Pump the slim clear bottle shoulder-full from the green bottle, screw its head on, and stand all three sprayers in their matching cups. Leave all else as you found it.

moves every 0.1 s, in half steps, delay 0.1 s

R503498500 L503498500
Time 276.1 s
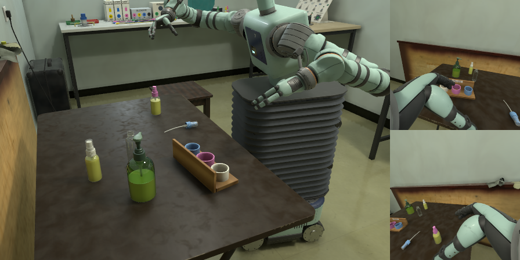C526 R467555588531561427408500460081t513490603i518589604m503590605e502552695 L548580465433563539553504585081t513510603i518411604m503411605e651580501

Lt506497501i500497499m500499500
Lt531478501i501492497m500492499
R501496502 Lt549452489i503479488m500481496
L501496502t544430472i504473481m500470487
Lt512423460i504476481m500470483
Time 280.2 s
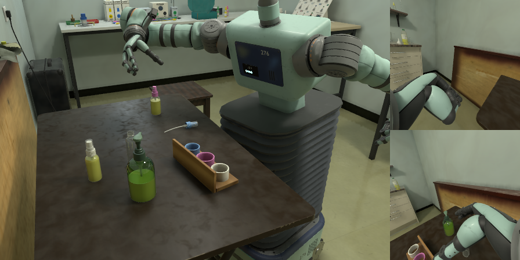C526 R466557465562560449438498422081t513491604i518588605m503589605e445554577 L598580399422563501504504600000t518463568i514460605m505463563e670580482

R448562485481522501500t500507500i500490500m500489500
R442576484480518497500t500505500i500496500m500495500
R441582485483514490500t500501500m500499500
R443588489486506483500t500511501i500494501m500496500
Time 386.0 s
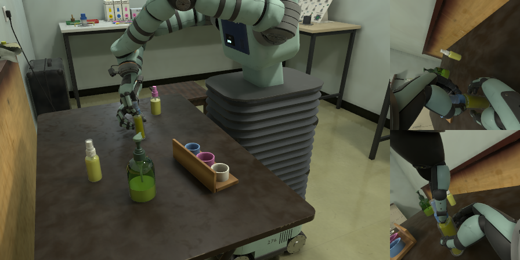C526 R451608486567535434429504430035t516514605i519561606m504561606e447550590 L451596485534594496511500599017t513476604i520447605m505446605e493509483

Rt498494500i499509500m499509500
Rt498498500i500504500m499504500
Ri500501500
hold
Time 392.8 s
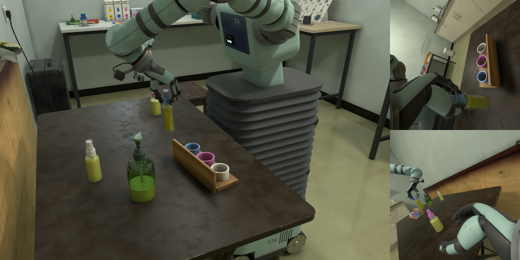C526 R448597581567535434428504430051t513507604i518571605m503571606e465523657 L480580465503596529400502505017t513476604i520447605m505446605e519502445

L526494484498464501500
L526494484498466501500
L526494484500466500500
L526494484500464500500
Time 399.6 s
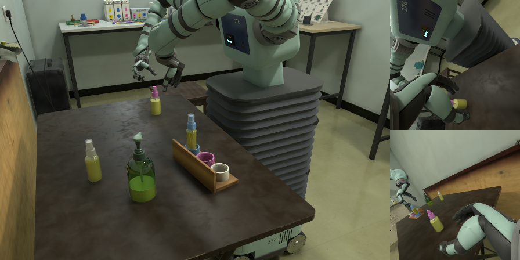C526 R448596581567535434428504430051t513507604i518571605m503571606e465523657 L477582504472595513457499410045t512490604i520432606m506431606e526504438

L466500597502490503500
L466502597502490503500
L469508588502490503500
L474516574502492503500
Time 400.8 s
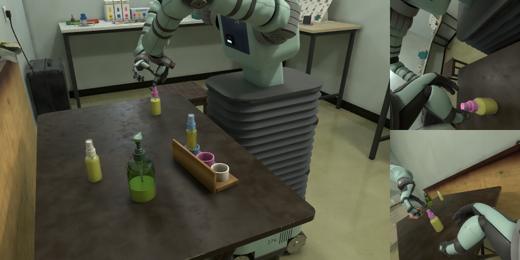C526 R448596581566535434428504430051t513507604i518571605m503571606e465523657 L464589537468594511468500405045t512490604i520432606m506431606e503506461

L503496498
hold
hold
L497512500t500498500i500502500m500502500
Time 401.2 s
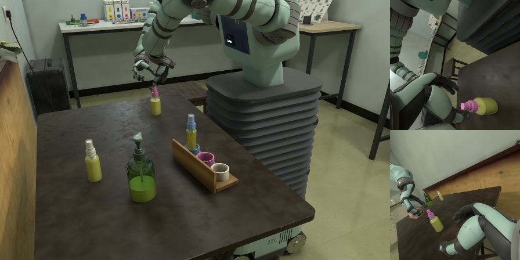C526 R448596581567535434428504430051t513507604i518571605m503571606e465523657 L464589537468594511468500405045t512490604i520432606m506431606e503506461

L491528501t500497500i500502499
L488538504t501492499i499504499m500504499
L486538505t500496500i500504500m500505500
L490530502t500496500i500505500m500505500
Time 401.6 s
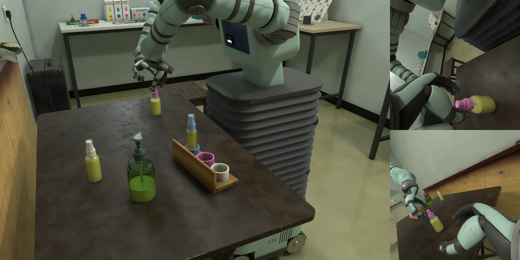C526 R448597581567535434428504430051t513507604i518571605m503571606e465523657 L462596537468594511468500405038t513485604i520435605m505434605e500513463

L494518502500498500500t500497500i500504500m500505500
L498508501t500497500i500505500m500505500
Lt500497500i500505500m500505500
Lt500497500i500505500m500505500
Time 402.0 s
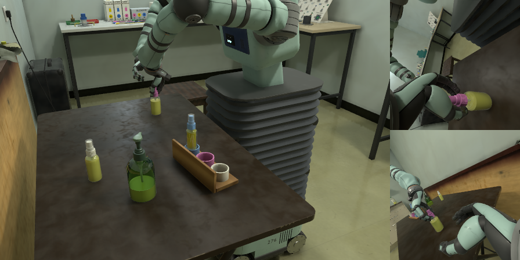C526 R448596581567535434428504430051t513507604i518571605m503571606e465523657 L460600538468594510468500405030t513482604i520440605m505440605e498515464

Lt500497500i500505500m500505500
Lt500496500i500505500m500505500
Lt500496500i500505500m500505500
Lt500501500m500505500
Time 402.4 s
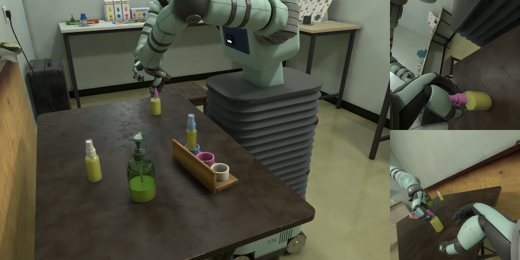C526 R448596581567535434428504430051t513507604i518571605m503571606e465523657 L460600538468594510468500405021t513479604i520445605m505445605e498515464

Li500500499m500505500
Lm500505500
Li500499500m500506500
Lt500496499i500501500m500501499
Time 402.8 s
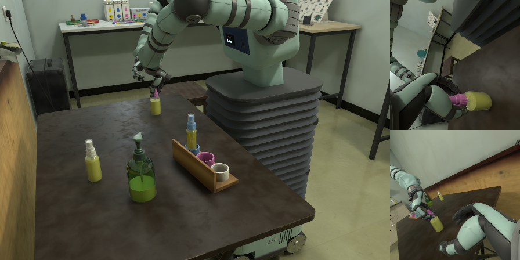C526 R448596581567535434428504430051t513507604i518571605m503571606e465523657 L460600538468594510468500405020t513481604i520447605m505451606e498515464

Lt500492499i499503500m500502499
Lm500501498
Lm500503498
L504494499t500492499i500504499m499504498
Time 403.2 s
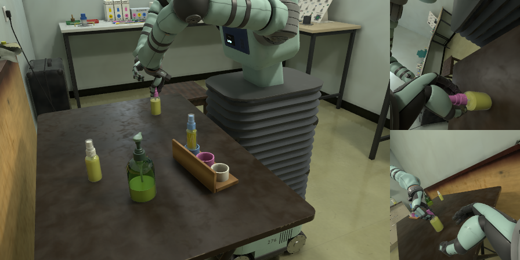C526 R448596581567535434428504430051t513507604i518571605m503571606e465523657 L460600538468594510468500405017t513479604i520447605m506451606e499515464

L504480499t501491498i500505499m499505498
L503460498i500506499m499506498
L504434495t501491498
L508414490t500490498i499506498
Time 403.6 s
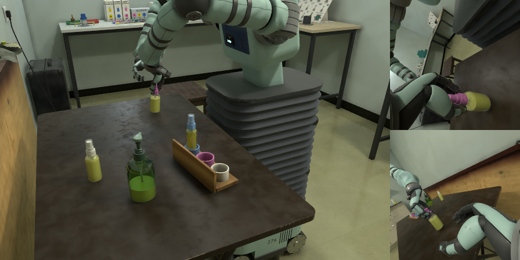C526 R448596581567535434428504430051t513507604i518571605m503571606e465523657 L460594537468594510469500405016t513478604i521447606m505453605e501509463

L512402482t501489497i498507497
L514400475t501488497m500505498
L516402467t501487497i498507498
L518408460500502497500
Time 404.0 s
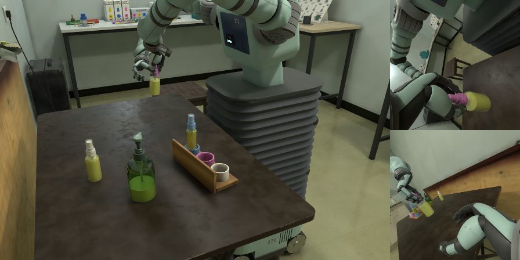C526 R448596581567535434428504430051t513507604i518571605m503571606e465523657 L462573533468594510469500405015t513478604i520448605m505453605e510496457

L524424451i499508498
L527440442
L532456431
L537472420
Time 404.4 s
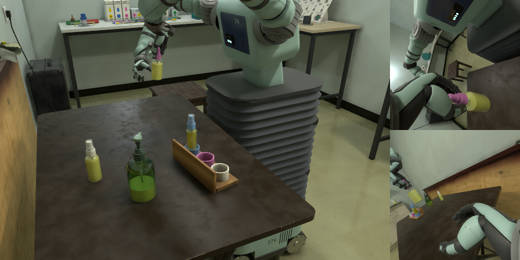C526 R448596581567535434428504430051t513507604i518571605m503571606e465523657 L467558522469594511468500405015t513478604i520447606m505453605e523491448

L543486411499500498500
L545496405e572508452
L546500402
L547498403
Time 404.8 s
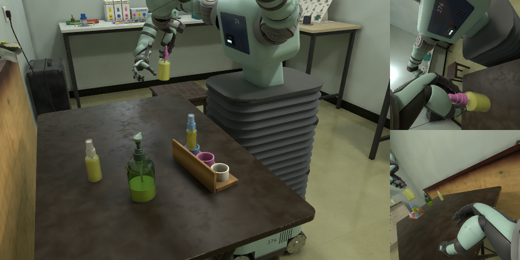C526 R448596581567535434428504430051t513507604i518571605m503571606e465523657 L476556502469594511468500405015t513478604i520448606m505453605e540493437

L545500405
L544500403498500497500
L546500402
L546500402
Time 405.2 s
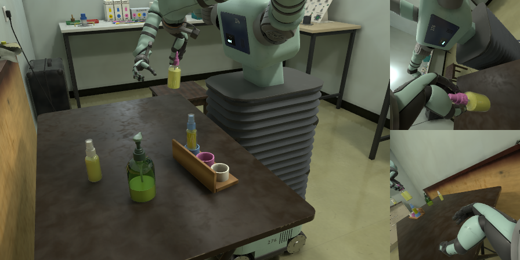C526 R448596581567535434428504430051t513507604i518571605m503571606e465523657 L486556481469595511468500405015t513478604i520448606m505453605e558498430

L546500402
L545500405
L545504407498500497500
L541510412
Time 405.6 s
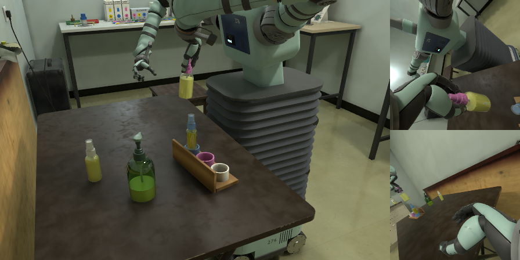C526 R448596581566535434428504430051t513507604i518571605m503571606e465523657 L496556460470595511468500405015t513478604i520448606m505453605e572504427

L535526421
L531546432
L526568447
L521582461
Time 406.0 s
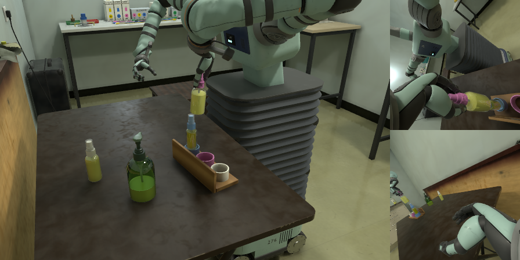C526 R448596581566535434428504430051t513507604i518571605m503571606e465523657 L503564444470595510468500405015t513478604i520448606m505453605e576507427

L517586471499500498500
L511582478
L508566487
L505544497
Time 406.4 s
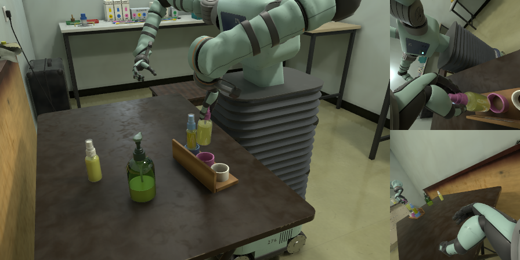C526 R448596581566535434428504430051t513507604i518571605m503571606e465523657 L506584438471595511468501405015t513478604i520448606m505453605e572510425

L503518500
L503502500
Li498509497m500504499
hold
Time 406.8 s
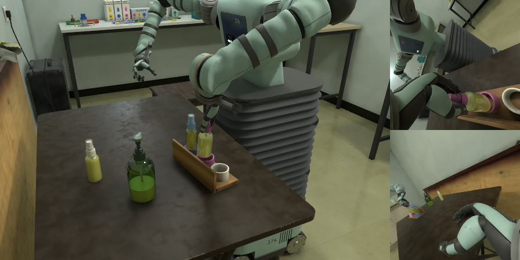C526 R448596581566535434428504430051t513507604i518571605m503571606e465523657 L506588438471595510468500405015t513478604i520448606m505453605e571511425

L501496502
hold
L500496503t500492498i499507498m500502499
L501496504
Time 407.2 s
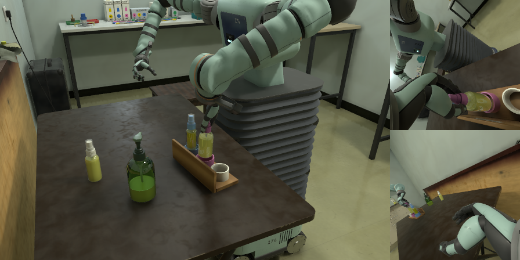C526 R448596581567535434428504430051t513507604i518571605m503571606e465523657 L506588438471595510468500405015t513478604i520448606m505453606e571511425

hold
Lm500503498
hold
hold
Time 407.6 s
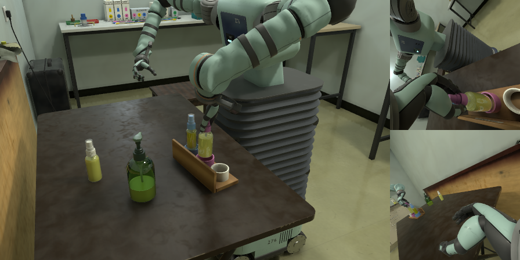C526 R448596581567535434428504430051t513507604i518571605m503571606e465523657 L506588438471595510468500405015t512478604i520448606m505453606e571511425

hold
hold
hold
L498504504500500493500
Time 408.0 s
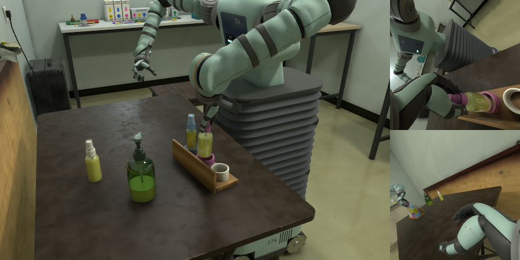C526 R448596581567535434428504430051t513507604i518571605m503571606e465523657 L506588438471595510468500405015t512478604i520448606m505453605e571511425

L493514505499500488500
L497520502499500491500
L501522502t501490498m500502499
L503522500t501489498m500503499
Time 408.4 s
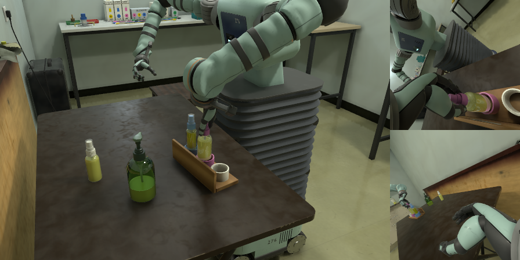C526 R448596581567535434428504430051t513507604i518571605m503571606e465523657 L505591439477597510468502405015t512478604i520448605m505453605e566512425

L503520500500500500500t501488497i499508497
L501514502t502487496m500504498
L501510502t502487497
hold
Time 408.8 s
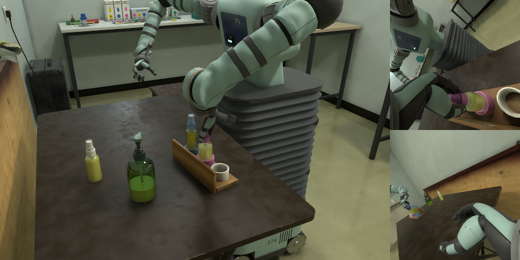C526 R448596581566535434428504430051t513507604i518571605m503571606e465523657 L505597439478597510468502405015t512478604i521448605m506453605e564513424

L503498500i498509497
L503498500
hold
Lt501491498i498506498m500503499
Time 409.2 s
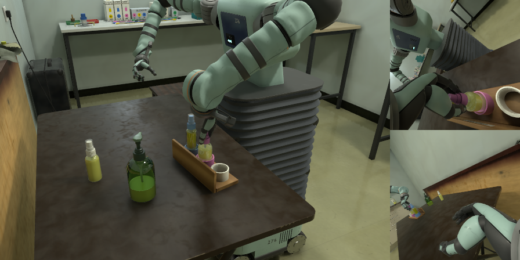C526 R448596581566535434428504430051t513507604i518571605m503571606e465523657 L505597439477597510468502405015t512478605i521448605m506453605e564513424

Lt500497500i500502500m500501500
Lt500501500i500499500m500499500
Lt500501500m500499500
Lt500502500i500498500m500498500
